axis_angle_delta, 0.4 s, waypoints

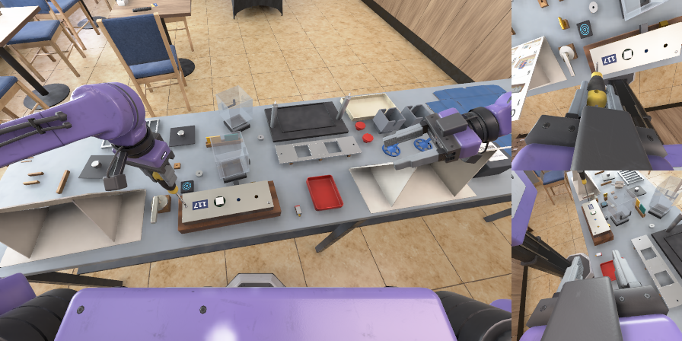R 400 -315 322, 0 82 -57, 100 0 0, 56. L 371 225 260, 1 -1 -100, -27 -96 0, 32. Base. Head 0 57. Camera 120 0 682, 54 0 -84, 0 -100 0

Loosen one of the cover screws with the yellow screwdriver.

right position: 0.0 0.0 0.0; rotation: 0.93 0.04 -0.37 0.1
left position: 0.1 -0.2 0.0; rotation: 0.00 -0.01 -1.00 61.5; gripper: 2.2
base: 0.0 0.0 0.0
head: 0.0 -0.1
